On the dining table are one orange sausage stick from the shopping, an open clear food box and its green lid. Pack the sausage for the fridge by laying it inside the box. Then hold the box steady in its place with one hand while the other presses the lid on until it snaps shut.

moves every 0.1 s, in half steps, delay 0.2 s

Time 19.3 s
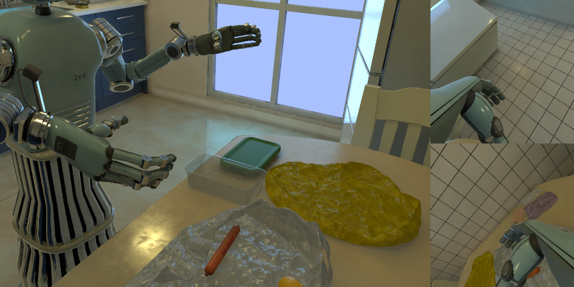C526 R464580416563511577571531437108t516523626i525655627m507655627r489656622l472656603e353614421 L514566567533506406411534470108t516477626i525345627m507345627r489344622l472344603e407617624

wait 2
Lr500512503l500503502
Lr499548501l502530515
Li501500500r500579478l507572508
Lr501576450l509588473
Lr502545454l505561449
Lr501514475l502525456
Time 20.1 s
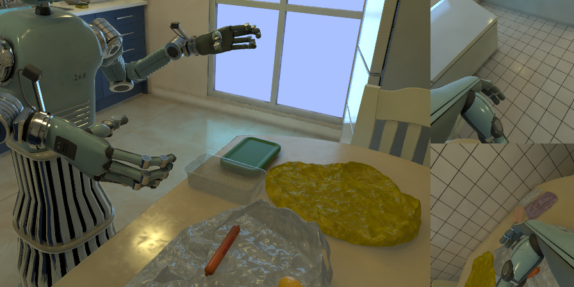C526 R464580416563511577571531437108t516523626i525655627m507655627r489656622l472656603e353614421 L514566567533506406411534470108t516477626i525345627m507345627r488392622l474377618e407617624

R500500500 Lr501502495l501504480
Lr501501497l502501496
Ll502500497
Rt500501500i500499500m500499500r500499500l500499501 Lt500499500i500501500m500501500r500501495l501499495
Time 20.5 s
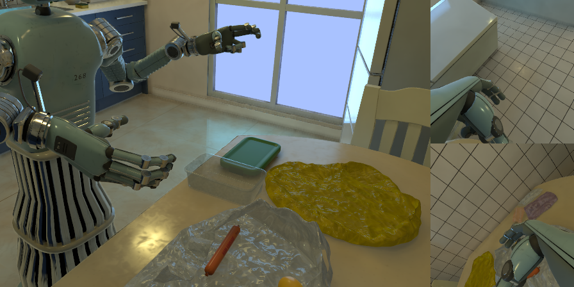C526 R464580416563511577571532437108t516523626i525655627m507655627r489656622l472656603e352614421 L514566567533506406411534470108t516477627i526345627m507345627r490436577l479440569e407617624

R502502501498500501500t500508502i500488500m500488500r500488500l501493503 L501502498502500501500t500492502i500512500m500512500
R508504500493498502500t500510502l500491503 L502504494508502502500t500490502
R517510498486496505500t500511500i500488500m500488500r500488500l500489501 L503510488514506502500t500490500i500512500m500512500r500500499
R527518499478492507500t500510499i500488500m500488500r500488500l500489500 L506516483522508504500t500489499i500512500m500512500
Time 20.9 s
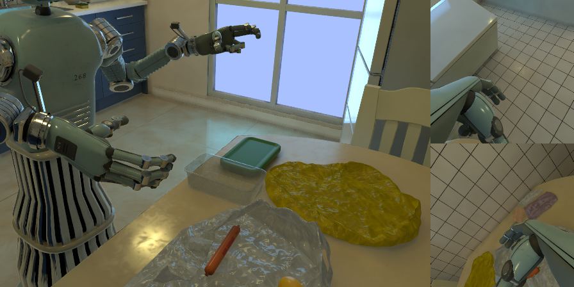C526 R464580416563511577571531437108t516525627i525652628m507652627r489653623l472654605e353614421 L514566566533506406411534470108t516475627i526348628m507348627r491437573l480439564e407617624

R533524500473490509500t500511499i500488500m500488500r500488500l500489499 L509520480528508505500t500489499i500512500m500512500
R537526499470490511500t500507500i500488500m500488500r500488500l500489500 L510522476532508504500i500512500m500512500
R539526500468490510500i500488500m500488500r500488500l500489500 L511524474534510505500t500495499i500512500m500512500
R541528500468490510500t500505499i500488500m500488500r500488500l500488500 L511526474534510505500t500495499i500512500m500512500
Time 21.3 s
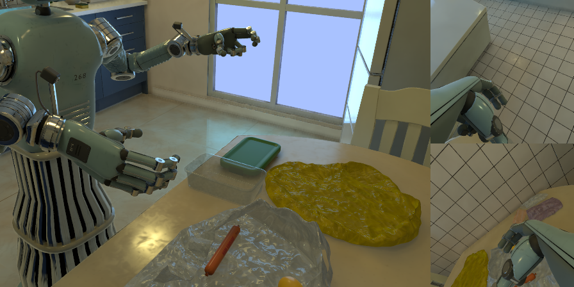C526 R469584416558526577573525437081t516537629i525635627m506635627r489636622l473638607e356611418 L515570563528522407408535481080t516462629i526365627m506365627r491437572l480439563e408606632

R539528500468490512500t500508500i500495500m500495500r500495500l500495500 L511524474532510504500t500492500i500512500m500512500
R539530500468492512500t500512500i500495500m500495500r500495500l500496500 L509524471531510506500t500488500i500512500m500512500
R539530502468492510500t500511500r500498500l500498500 L509524471533510507500t500489500i500505500m500505500
R538530504468490510500t500504500i500499500m500499500 L511526472534510505500t500488499i500504500m500505500
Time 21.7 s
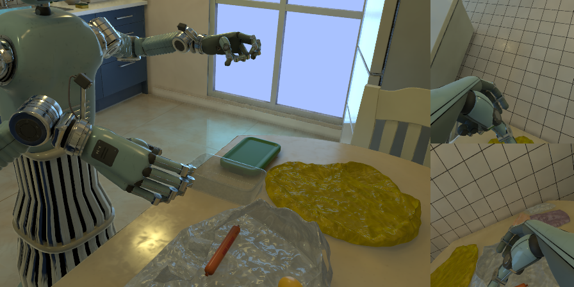C526 R478592416548549573577517438061t516544628i525621627m506622627r489622622l473625606e363606415 L517577557520545413406535497059t516455628i526380627m506379627r491437572l480439563e414590639

R536530503466490510500t500504501i500495500m500497500e537490499 L511526472534510505500t500488499
R534532503466490510500t500505500i500499500m500499500 L511526472534510505500t500499500i500501500m500501500
R534534503468490510500t500504499 L509524471534510505500t500496500i499505499m500504499r500500498l500500498e550454490
R536534503468490510500t500502499i500502500m500501500 L509524471534510505500t500496499i500501500m501500500r500500499l501500500e548472490
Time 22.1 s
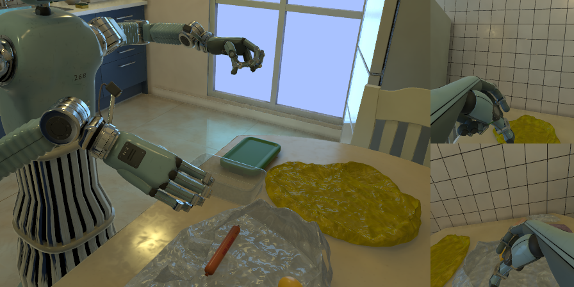C526 R486599416538569561580508441050t516554628i525619627m506620627r489620622l473623606e371602414 L519584552511567426405530512037t516441627i526387627m506387627r491437572l480439563e423575641

R536536503468490512500t500501500i500499500m500499500 L509526471532510504500t500491499i499504499m500504499r500500498l501500499e552478484
R534534505468490512500t500501500i500501500m500501500 L510526470532510504500t501484498i499508499m500508498r500500496l501500497e555470481
R534536505468490510500 L510526470534510505500t500499500i500498500m500499500r500500501l500500501
R534536505468490510500m500501500 L510528470534510505500m500496501
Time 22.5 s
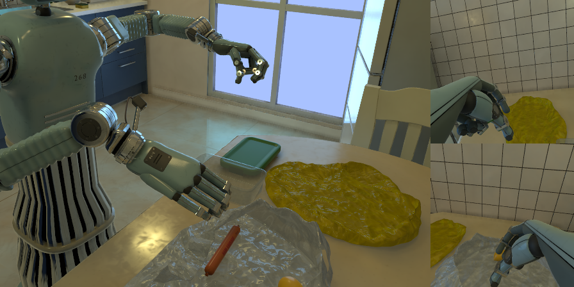C526 R493608416527585545585501447044t516558627i525618627m506619627r489620622l473623606e379600415 L521590546503583445406521526029t516435627i525389627m507389627r491437571l480439562e434567638

R532534504471490509500 L510528470534508505500l500500502
R530532506473490509500 L510528470533508507500l501500501
R522526504478492507500 L508528469531510506500
R516516502484496504500 L508528469532510504500t501499498
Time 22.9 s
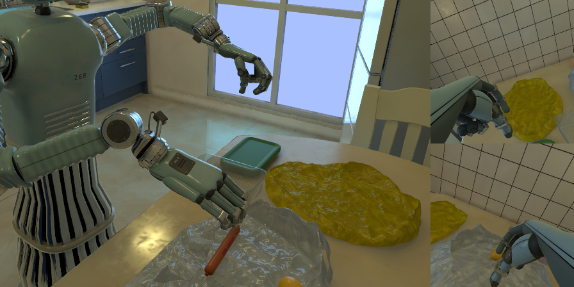C526 R500616416517595526589496454044t516559628i525619627m506619627r489620622l473623606e386597417 L523597541496595468408509537028t516432628i525388627m507388627r491437572l479439563e447557632

R508510502491498502500 L508528469534510505500t500499498
L510528468534510505500
L508528469532510504500t500501500
L507526473528510503500
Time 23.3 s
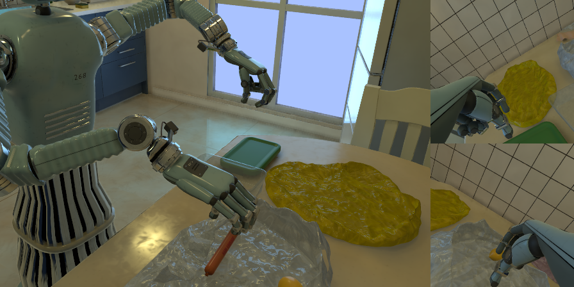C526 R504621416512598514591495459044t516559627i525619627m506619627r489620622l473623606e391597418 L525604535490599493411494545029t516433627i525388627m507388627r491437572l480439563e459545621

L506522479522508502500
R500498500 L504514485516504502500
L502506492508502500500
hold
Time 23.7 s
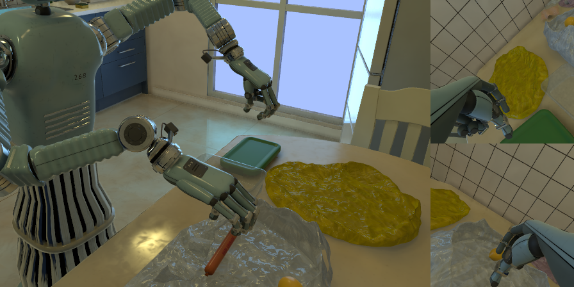C526 R504621416512598514591494458044t516559627i525619627m506619627r489620622l473623606e390597418 L527610530488598515414482548030t516434627i525388627m507388627r491437572l480439563e467536607

L499500502500500500500
hold
Rt500501500i500499500m500499500r500499500l500499500
R501504502499500504500t500505499i500495500m500495500r500495500l500495500
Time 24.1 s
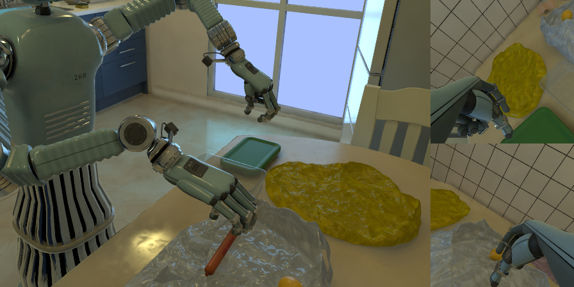C526 R504621416512598514591494459044t516559627i525619627m506619627r489620622l473623606e391597418 L527611529487597519415479548030t516434627i525388627m507388627r491437572l480439563e469535604

R504512509500500508500
R510526519502500515500t500505499i500495500m500495500r500495500l500495500
R514540526503502521500t500501500i500499500m500499500r500496500l500497500
R518554534503502528500t500503500i500497500m500498500e554498531
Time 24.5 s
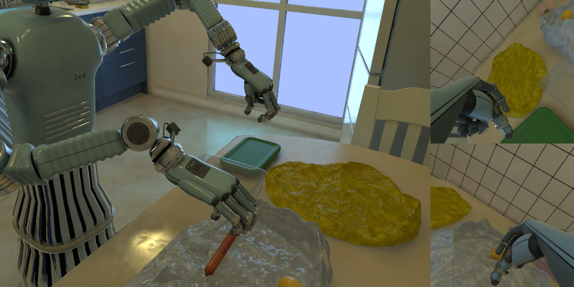C526 R505622417509599514591497459037t516563627i525615627m506616627r489617622l473619606e392596419 L527611529487597519415479548030t516434627i525388627m507388627r491437572l480439563e469535604

R517564538503500530500t500502500i500499500m500499500e556500537
R510562532503500521500t500504500i500497500
R499550520501500511500t499500500i500499500m500499500
R493542513i500499500
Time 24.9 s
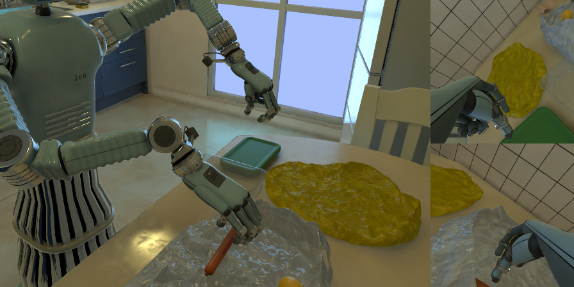C526 R507634424490598516589516458031t517566627i525612627m506613627r489613622l473616606e403595425 L527611529487597519415479548030t516434627i525388627m507388627r491437572l480439563e469535604

R492532508t500498500i500501500
R494526507
R493524504
R493524504
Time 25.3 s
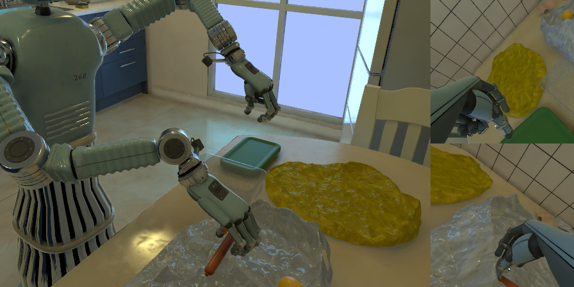C526 R506643428485597517589521458029t516566627i525611627m506613627r489613622l473616606e404598427 L527611529487597519415479548030t516434627i525388627m507388627r491437572l480439563e469535604

R493522504
R497516505
hold
hold
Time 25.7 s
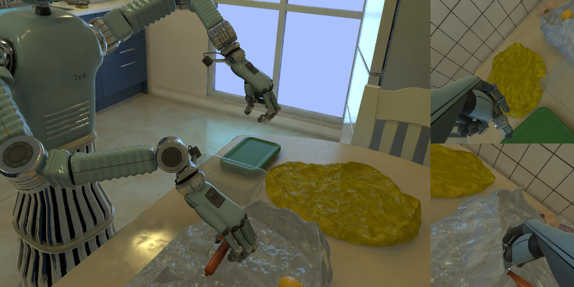C526 R505649428485597517589521458030t516566627i525612627m506613627r489613622l473616606e402601428 L527611529487597519415479548030t516434627i525388627m507388627r491437572l480439563e469535604

Rt500503501i500495500m500495500r500495500l500495500
Rt500504502
R498500499t500505501i500495500m500495500r500495500l500495500
Rt500506499i500495500m500495500r500495500l500495500
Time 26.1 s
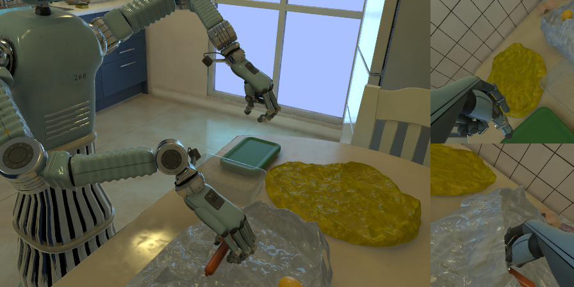C526 R505650429485597517589521458027t517567627i525610627m506610627r489611622l473614606e402601428 L527611529487597519415479548030t516434627i525388627m507388627r491437572l480439563e469535604

Rt500506498i500495500m500495500r500495500l500495500
Rt500503500i500499500m500500499r500495500l500495500
Rt500501500i500499499m500499499r500499500l500496500
Rt500504498i499497499r500499500l500497500
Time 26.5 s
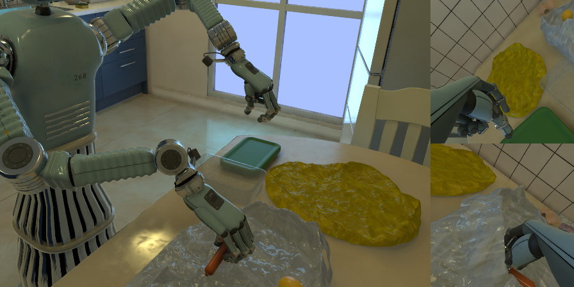C526 R505650429485597517589520458018t517572628i525605628m506606628r489605623l472607606e402601428 L527611529487597519415479548030t516434627i525388627m507388627r491437572l480439563e469535604

Rt500510496i499491499m500493500l500493500
R500498500t500510496 Le498486493
Rl500496500 Le495474488
Le493472486
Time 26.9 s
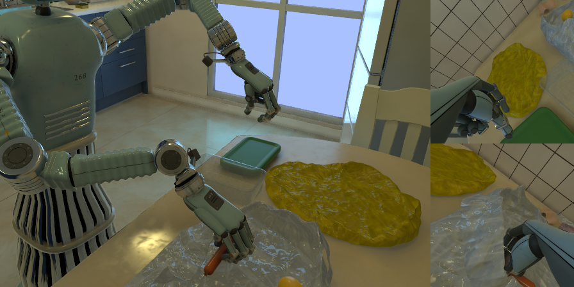C526 R505650429485597517589521458017t516572627i525605627m506605628r489604623l472601606e402601428 L527611529487597519415479548030t516434627i525388627m507388627r491437572l480439563e469535604

Le494472484
Le493468478
Le491460473
Le488458468
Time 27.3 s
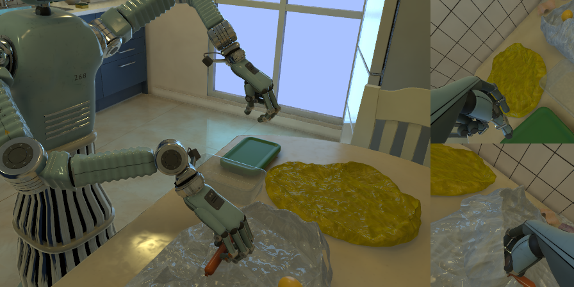C526 R505650429485597517589520458016t516572627i525604628m507604628r489604623l472599606e402601428 L527611529487597519415479548030t516434627i525388627m507388627r491437572l480439563e467530601

Le485454461
L496504507499500498500e487470478
L492512516497502495500
L486524531496504493500
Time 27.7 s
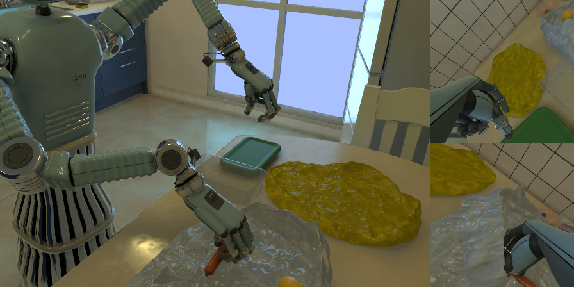C526 R505650429485597517589521458016t516572627i525604628m507604628r489604623l472599606e402601428 L527611529488597519415480548030t516434627i525388627m507388627r491437572l480439563e465520594

L482534547493506488500
L479542548491508487500e487572592
L480548544490510489500e482536553
R499496496 L491550533495506497500
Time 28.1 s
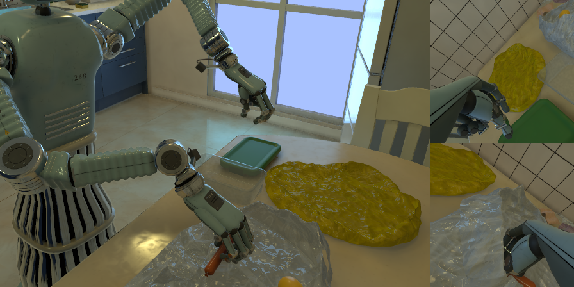C526 R505650429485597517589521458016t516572627i525604628m507604628r489604623l472599606e402601428 L524617537495599515415488552030t516434627i525388627m507388627r491437572l480439563e463527605

R501488488498500499500 L512554518502502509500
R507474481497498495500 L534546511508496517500e523640547
R509464471498498493500 L541534500509492521500e529670532
R507452458496498491500e498492491 L534526480510496525500e542646490
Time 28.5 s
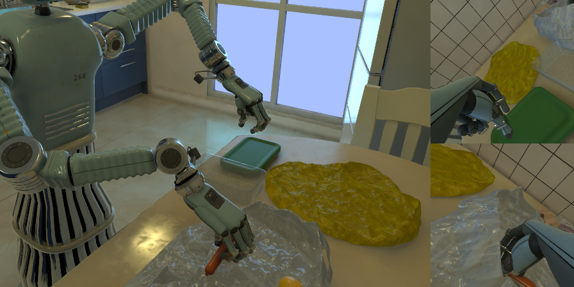C526 R505648427486598516589520458016t516572627i525604628m507604628r489604623l472599606e402601428 L525628543495599513417489555030t516434627i525388627m507388627r491437572l480439563e463538614

R505442441495496488500e490480481 L533522467510496525500
R502434445495496488500e486470474 L537518468510496523500
R500420459495496488500e486468476 L538516473510494523500
R500418477495496488500 L538516475510494523500
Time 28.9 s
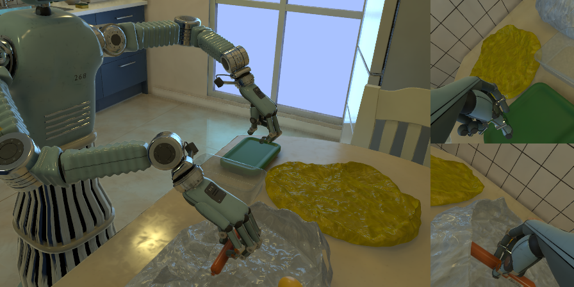C526 R507637417493599513591511460016t516572627i525604628m507604628r489604623l472599606e401598425 L533634539475595519419469550030t516434627i525388627m507388627r491437572l480439563e471569615

R501422490495496488500 L538518475511494521500
R499438496496496491500 L532516479510496517500
R498458499 L524510486507496512500
R498474501499498498500 L515504491504498507500
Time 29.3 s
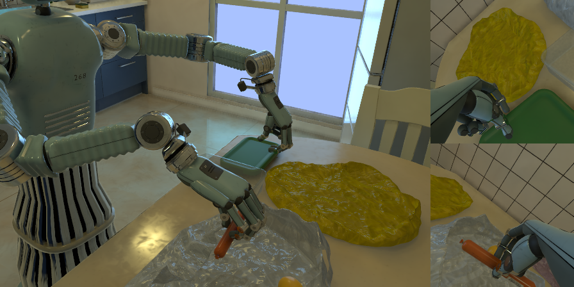C526 R508620412502600509593502463016t516572627i525604628m507604628r489604623l472599606e398591420 L540637533458587525425451544030t516434627i525388627m507388627r491437572l480439563e481580598

hold
L500500500
hold
hold
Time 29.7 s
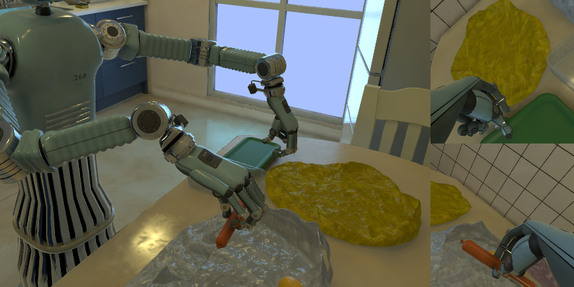C526 R508616412503600508593500464016t516572627i525604628m507604628r489604623l472599606e398589418 L542638532453584527427446542030t516434627i525388627m507388627r491437572l480439563e485582590

Re497492495
R500498500e493468486
Re491448479
Re491438479
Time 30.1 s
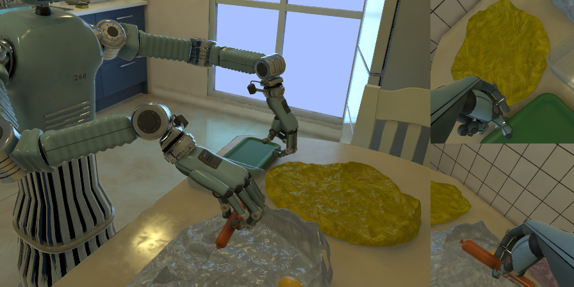C526 R508616412503600508593500464016t516572627i525604628m507604628r489604623l472599606e397588418 L542638532453584527427446542030t516434627i525388627m507388627r491437572l480439563e485582590

Re492440483
Re495440488 L499498502
Re498440493
Re501440496
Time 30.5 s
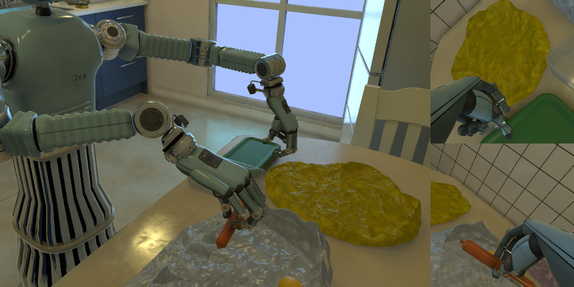C526 R508616412503600508593500464016t516572627i525604628m507604628r489604623l472599606e396576414 L542638532453584527427446542030t516434627i525388627m507388627r491437572l480439563e485582590

Re500440500
Re505442503
R499498502e506440508
Re508446510
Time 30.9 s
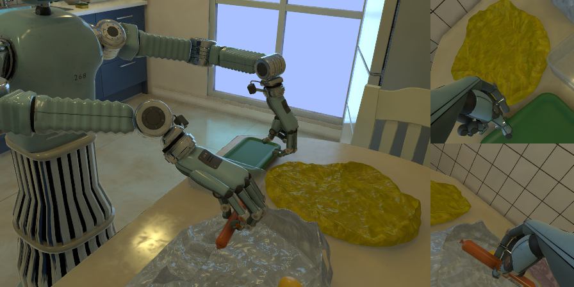C526 R508616412503600508593500464016t516572627i525604628m507604628r489604623l472599606e396563413 L542638532453584527427446542030t516434627i525388627m507388627r491437572l480439563e485582591

Re511442515
R498498499e516444519
Re515448521
R498498506500498500500e513458520 Le500496500
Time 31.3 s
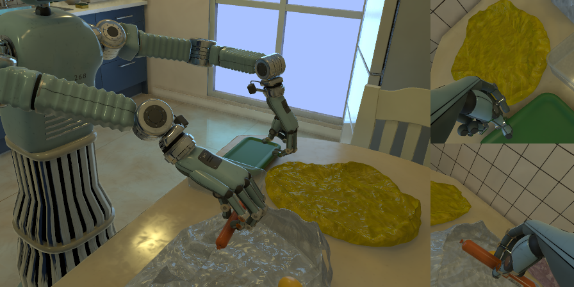C526 R508616412503600508593500464016t516572627i525604628m507604628r489604623l472599606e398551415 L542638532453584527427446542030t516434627i525388627m507388627r491437572l480439563e485582591

R497496518501494498500e504476509
R497500536501488498500e498492501
R498498557501478496500
R495498575502472494500
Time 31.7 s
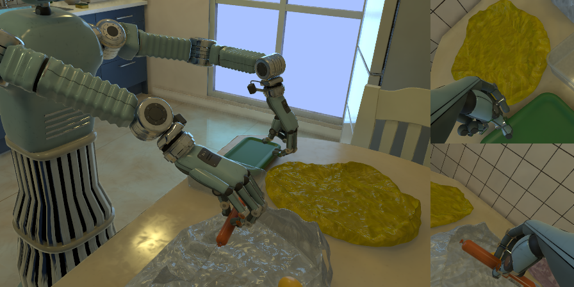C526 R508616415504600508594499467016t516572627i525604628m507604628r489604623l472599606e400542419 L542638532453584527427446542030t516434627i525388627m507388627r491437572l480439563e485581591

R494494585502468492500
R495496592502464492500
R495498592502464492500
R494498594502464494500
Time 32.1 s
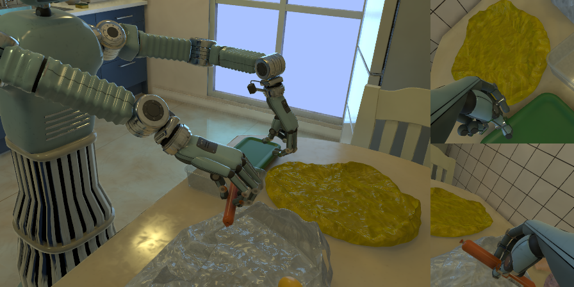C526 R507615432507599510599495488016t516572627i525604628m507604628r489604623l472599606e399542418 L542638532453584527427446542030t516434627i525388627m507388627r491437572l480439563e485582591

R494498594502466494500 L498500499
R496498594502466492500e522482520
R495502592502464492500
R495506592502464492500
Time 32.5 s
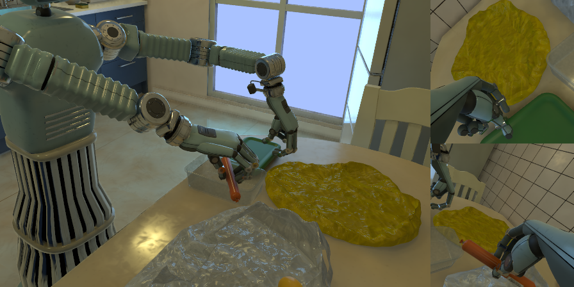C526 R506615452509599513598489515016t516572627i525604628m507604628r489604623l472599606e401541419 L542638532453584527427446542030t516434627i525388627m507388627r491437572l480439563e485582591

R495516590502466492500
R496522588502466492500
R496524588502464492500
R496526586502466494500
